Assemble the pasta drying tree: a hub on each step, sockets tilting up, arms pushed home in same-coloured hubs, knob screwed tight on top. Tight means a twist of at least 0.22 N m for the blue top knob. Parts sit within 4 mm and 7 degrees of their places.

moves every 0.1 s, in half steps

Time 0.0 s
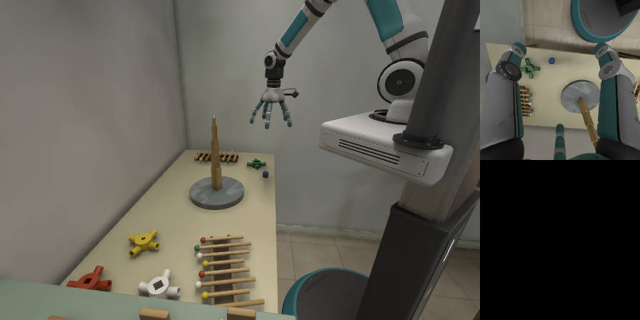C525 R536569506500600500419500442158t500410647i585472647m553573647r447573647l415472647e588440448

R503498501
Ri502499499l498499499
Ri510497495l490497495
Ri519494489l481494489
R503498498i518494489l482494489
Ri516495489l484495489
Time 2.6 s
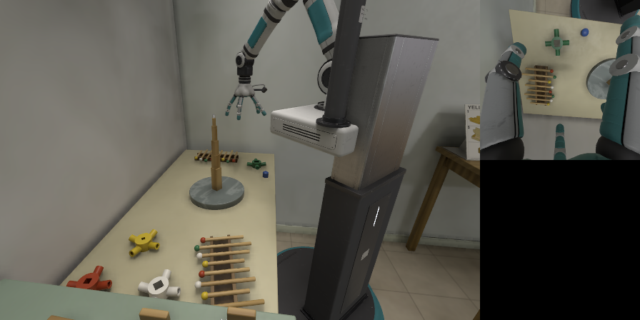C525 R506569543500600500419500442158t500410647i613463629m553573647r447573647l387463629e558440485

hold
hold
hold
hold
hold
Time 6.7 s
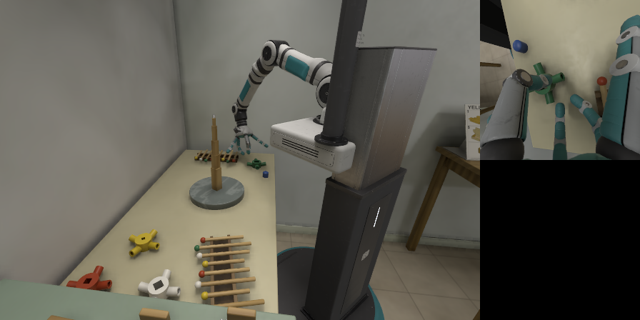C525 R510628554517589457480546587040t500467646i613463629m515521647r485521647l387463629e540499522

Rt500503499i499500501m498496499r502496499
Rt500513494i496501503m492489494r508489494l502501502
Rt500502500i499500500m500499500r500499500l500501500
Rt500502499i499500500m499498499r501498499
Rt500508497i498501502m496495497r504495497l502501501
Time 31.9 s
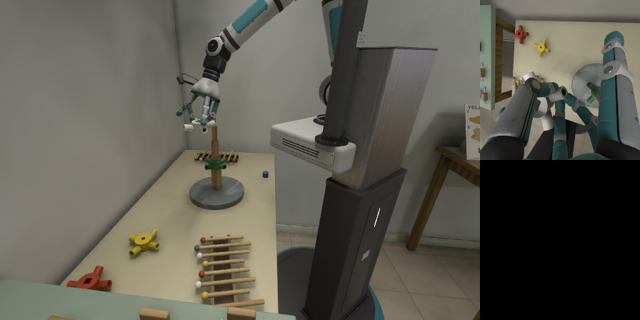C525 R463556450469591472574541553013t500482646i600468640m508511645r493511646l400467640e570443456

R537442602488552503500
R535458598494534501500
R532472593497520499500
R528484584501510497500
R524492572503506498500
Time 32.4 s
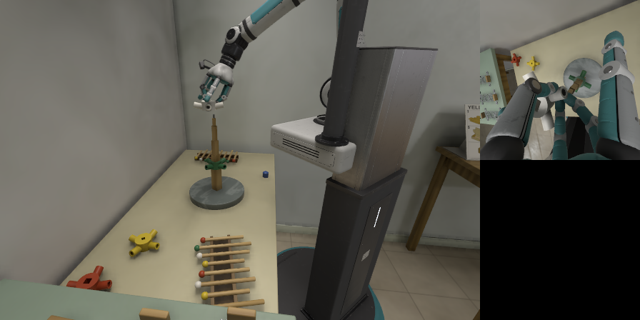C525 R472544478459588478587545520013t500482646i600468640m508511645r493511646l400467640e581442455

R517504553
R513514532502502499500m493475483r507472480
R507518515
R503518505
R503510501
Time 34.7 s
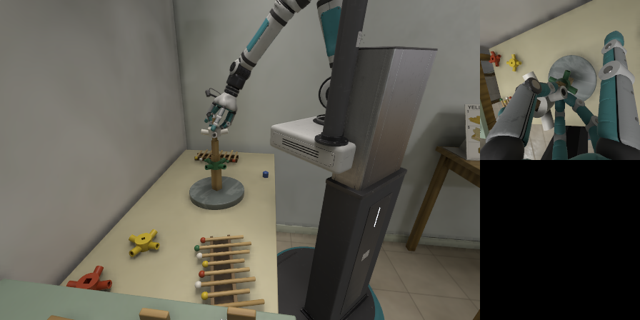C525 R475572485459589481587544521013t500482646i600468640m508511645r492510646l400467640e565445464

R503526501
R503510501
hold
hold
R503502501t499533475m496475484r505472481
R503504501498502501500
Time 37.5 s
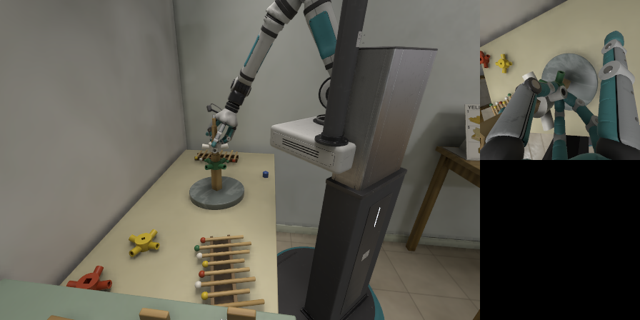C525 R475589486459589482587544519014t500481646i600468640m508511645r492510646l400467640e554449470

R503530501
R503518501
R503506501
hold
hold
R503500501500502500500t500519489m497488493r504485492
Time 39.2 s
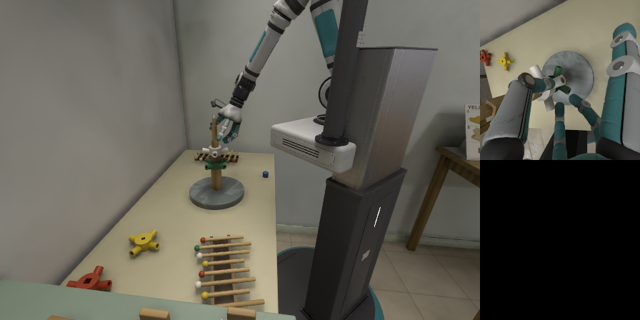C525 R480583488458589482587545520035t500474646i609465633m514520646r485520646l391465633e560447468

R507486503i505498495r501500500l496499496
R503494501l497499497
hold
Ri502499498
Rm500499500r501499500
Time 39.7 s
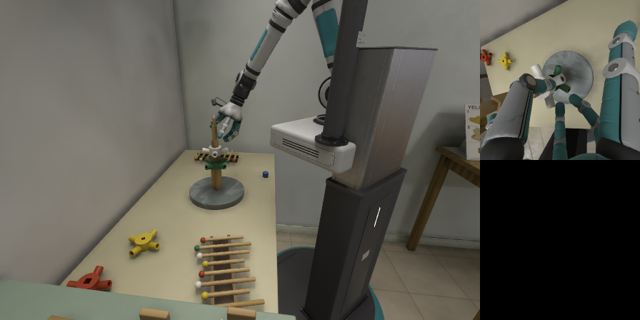C525 R481582488459589482587545520034t500475646i609464633m514520646r485520646l388464630e561446467

R500494500503496501500t500502499m499499499r501498499
R496490500504490500500t500507497i501500499m496495497r504494497l504501503
R488482500509480499500t500500501i502499498m499500500r500499500l500500499
R484476501513468499500t500504499i501500499m498497499r503496499l502500501
R477466500518454498500t500508496i499501501m495493497r505494497l504501503
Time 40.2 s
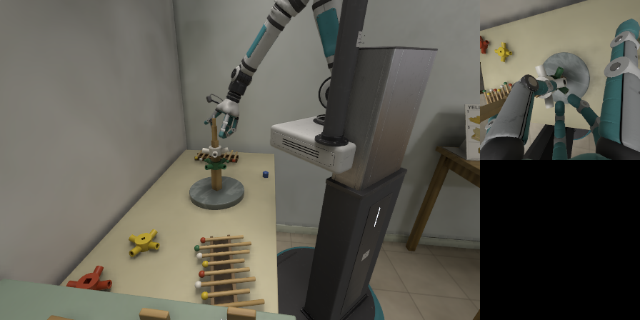C525 R477578488463591482582541539026t500479645i610464632m512517645r488517645l390464631e562446467

R471460499521444499500t500498501i503499497m502502501r499502501l499500500
R465454501522434498500l497499498
R462448500522426498500i504499496m504505503
R462448500520424497500i504499496
R463450497518424498500
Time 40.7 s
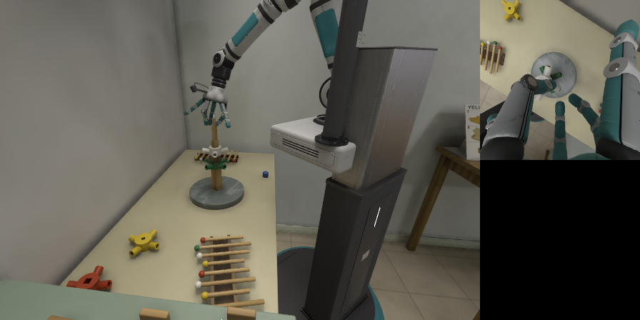C525 R468566488477595481540527588031t500476647i610465632m514519646r486519646l387463629e559447466

R462456493517422501500i502499498
R465462486517422504500
R468472480514422508500i502499498
R471478473514422510500i504499496
R474484466514422510500
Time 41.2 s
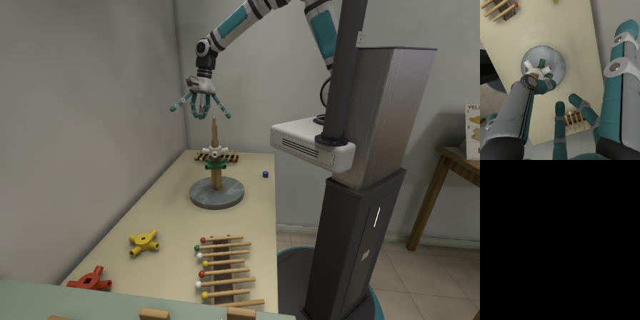C525 R458558483486597482469513594031t500476647i610464632m514519647r486519646l387463629e553449465

R476492461515424512500
R477500455517424516500
R481506451516424518500
R484512444516424518500
R485518441519424519500
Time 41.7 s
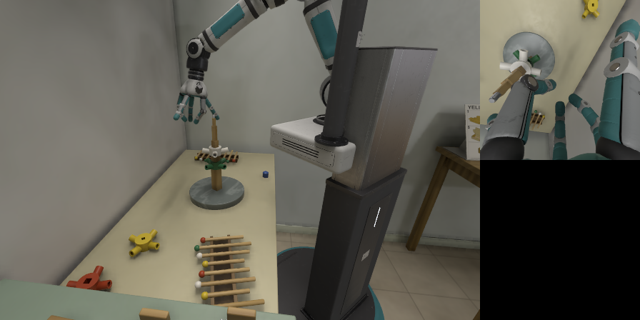C525 R453559472484598486418495557031t500476647i610464632m514519647r486519646l387463629e551449461

R484524437522426520500
R486528431522426520500
R484530430522426520500
R483532431521424518500
R481536432521424515500
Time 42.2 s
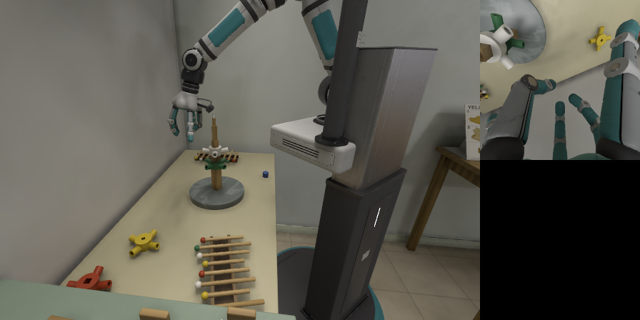C525 R447568452475596491406473480031t500476647i610464632m514519647r486519646l387463629e548450455

R481538432523426514500
R478538431523426514500
R477538429523424514500
R476540428523424514500
R474540429523426514500
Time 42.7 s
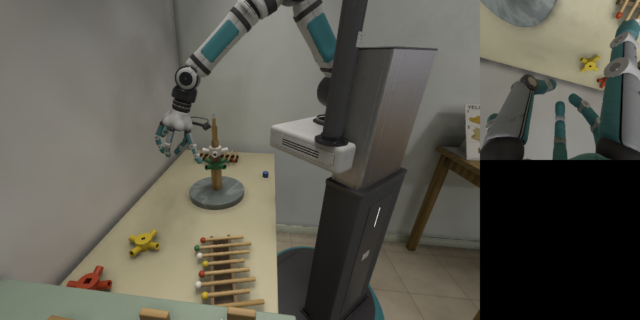C525 R440579433468595492446475420031t500476647i610464632m514519647r486519646l387463629e539455448

R474542429525426513500
R473544430525424513500
R473544430524424511500
R472544428524426511500
R471546426525426513500
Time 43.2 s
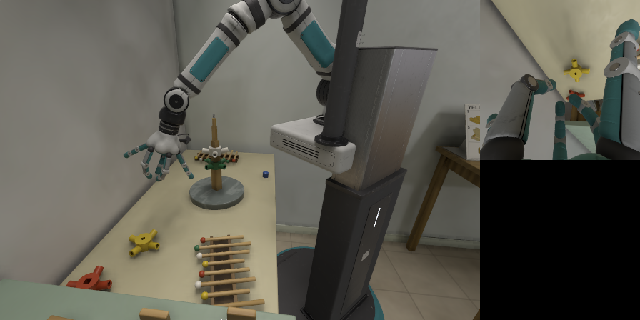C525 R431592413465593490513495401031t500476647i610464632m514519647r486519646l387463629e529464439

R472546428525426513500
R470546429527426514500
R470546429527426514500
R471548426526426515500
R469548427526426515500
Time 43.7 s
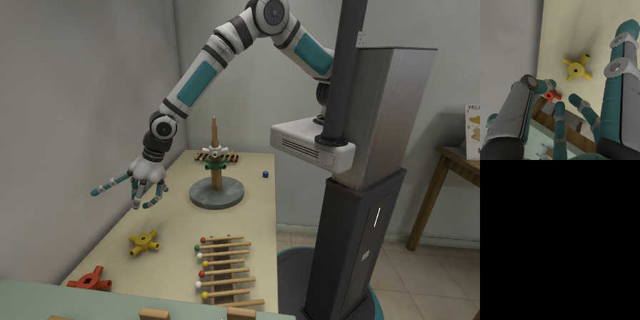C525 R423605394461591488572522434031t500476647i610464632m514519647r486519646l387463629e519477429

R469546427527426516500
R470546429528426515500
R472544433527430514500
R474542436526434515500
R475538445521444515500
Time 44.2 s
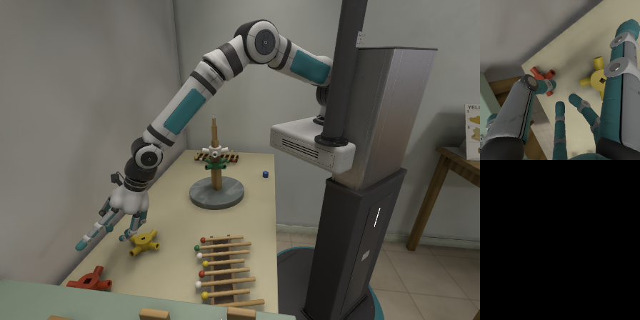C525 R414618375459590485591542498031t500476647i610464632m514519647r486519646l387463629e512494419

R479534454517454513500
R479536466511470507500
R479540478506482506500
R485534488502492503500
R491520496
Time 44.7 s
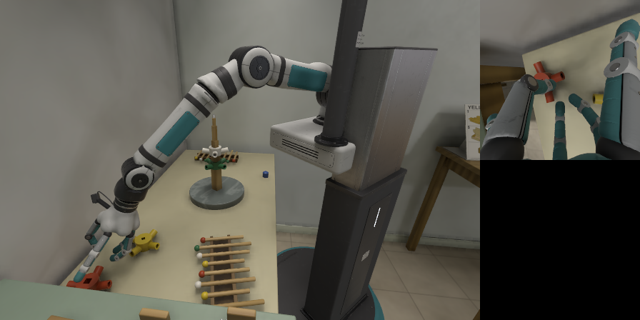C525 R409628368457589483587545520031t500476647i610464632m514519647r486519646l387463629e509509415

R497508499
hold
hold
R497504499
R493514497
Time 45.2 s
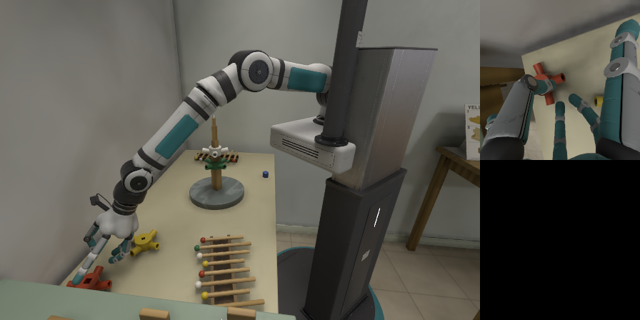C525 R408629368457589483587546520031t500476647i610464632m514519647r486519646l387463629e508511415

R485530495
R479540492
R479546492
R480542491
R487530494
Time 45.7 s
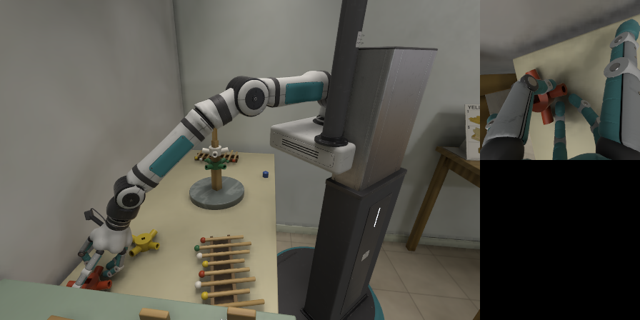C525 R402641365458589483587545520031t500476647i610464632m514519647r486519646l387463629e507528414

R492518498t500502500i503499497m499499500r501499500
Rt500505500m497496500r502496500
hold
Rt500505500m498498501r503497500
Rt500505500m498497501r503497500
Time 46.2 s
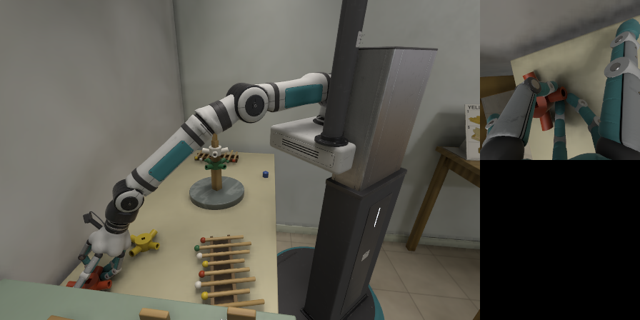C525 R401642365457589483587546520022t500480647i611464631m511515646r489515646l387463629e506532414

Rt500500499m501501500r503497500
R503500501r503496500
Rt500499499m501502500r503496500
Rr501498500
Rt500513494i501499499m494493496r505492495l502501502
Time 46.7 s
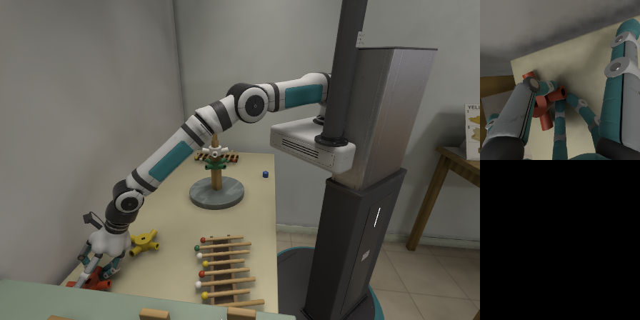C525 R401642365457589483587546520020t500479647i611464631m511515646r491512647l387463629e506532414

Rt500526484i498500502m488484488r512484486l505502504
Rt500533476i495501504m483477481r516477479l506502505
Ri493502506m486478483l506502505
Ri494502505l506502505
Ri494502505m488479484r513476481l506502505
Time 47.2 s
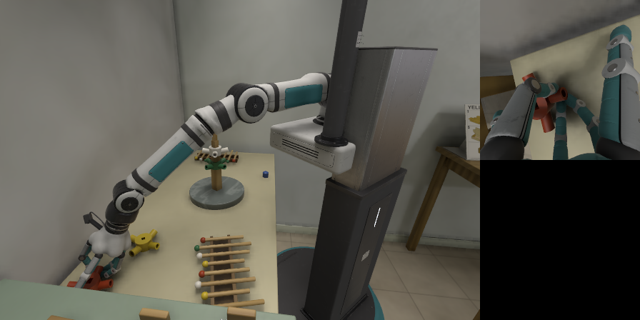C525 R401642365457589483587546520014t500483645i604466637m508513644r494512645l395466636e506532414

Rt500530478l506502504
R502496503i496501503r512476481l506502504
Rl506502504
Rm488478484l507502504
R503496501l507502504
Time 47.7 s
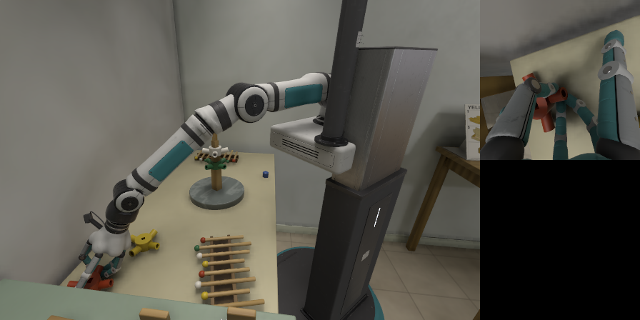C525 R401642365457589483587546520014t500483645i600467640m508512644r494512645l404469642e506532414

hold
R503492501m489478484r511475481l504502502
R503486501
R503474501l503501501
R503460501
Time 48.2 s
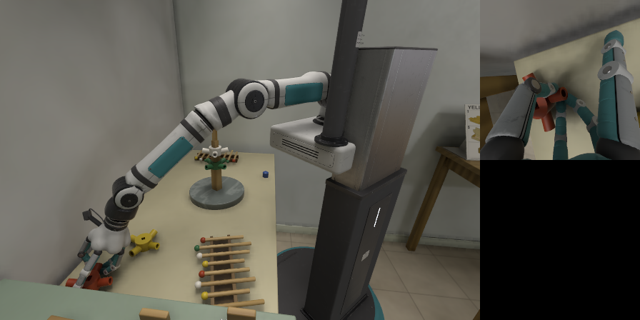C525 R401639365457589483587546520014t500483645i600467640m508512644r494512645l410471645e506529414

R501458502
R501468502
R503482501r510474481
R503490501
hold
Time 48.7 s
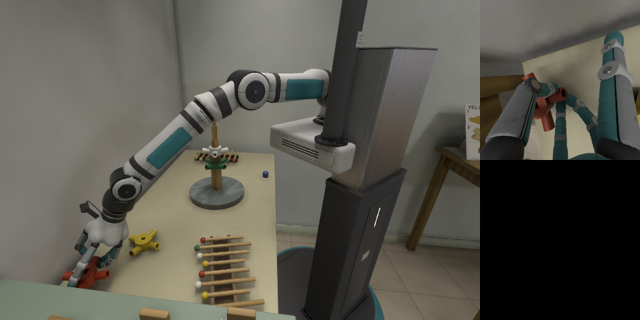C525 R401633365457589483587546520014t500483645i600467640m508512644r494511645l411471645e507523414

hold
Rm490477484r510474480
R505494504500502500500
R509490506501504497500
R516478514501510494500
R525466522502516492500
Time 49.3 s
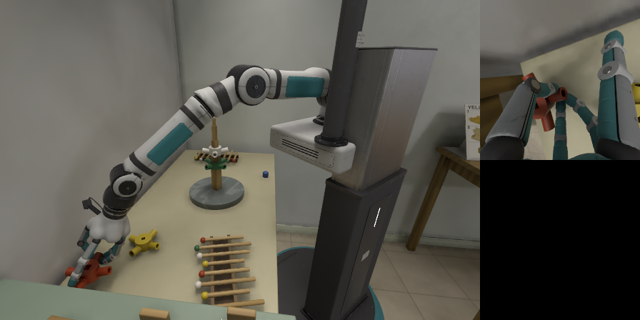C525 R403631367458590485588544517014t500482645i600467640m508512644r494511645l411471645e507520414

R534450533503522489500
R544438544505530485500
R551426551508538483500t500530477m491477484r509473480
R559418557511542484500
R564412561513546483500
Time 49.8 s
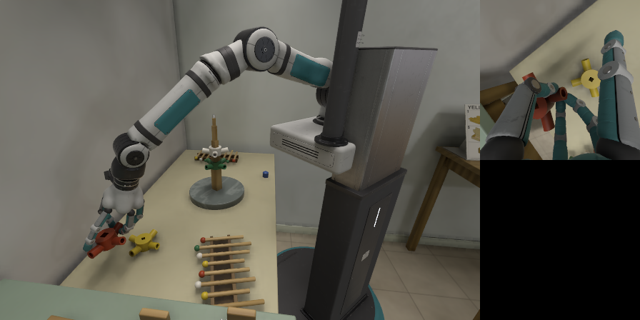C525 R416612380469595503594531488014t500482645i600467640m508512644r493511645l411471645e512499416

R565410563514548484500
R565410563515550486500
R563410564517550489500
R565410566516552492500
R566414568517554494500
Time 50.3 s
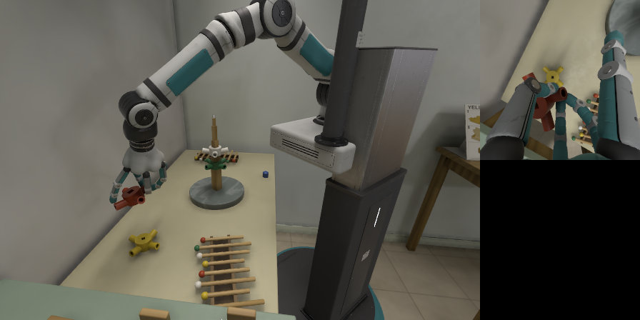C525 R434589398485595526582527450014t500482645i600467640m508512644r493511645l411471645e521479421

R565416570518556498500m492477485r508473481
R565418570517556501500
R565420575518560506500
R567424578518564510500m495478486r507473481
R567428581516566514500
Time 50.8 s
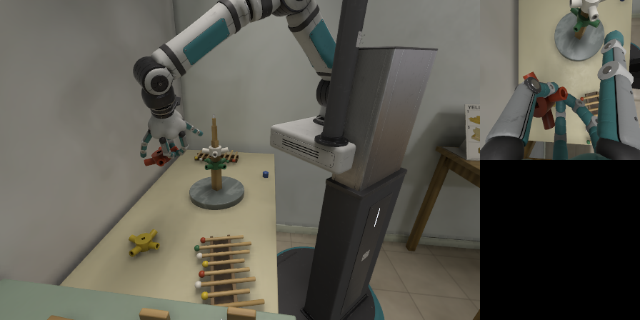C525 R451568418499590544543540419013t500482646i600467640m507511644r494511645l411471645e532464427

R566432586514570519500
R566436591514572522500
R565440594512570523500
R564444595509564522500m496479487r506473481
R564448599508558521500
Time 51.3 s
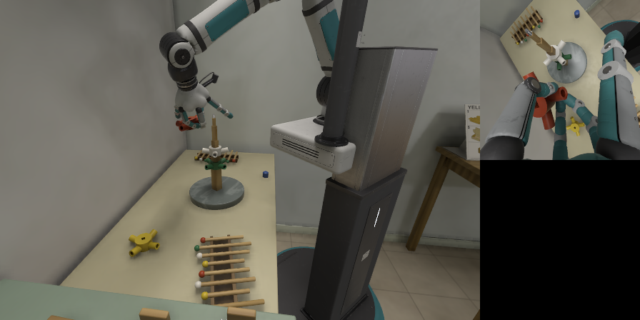C525 R468553442510586549481550416013t500482646i600467640m507511644r494511645l411471645e547452439

R560454600503548517500
R554460594498536513500
R546468582495526510500m497478487r505473481
R537476567495520508500
R526488550498514504500
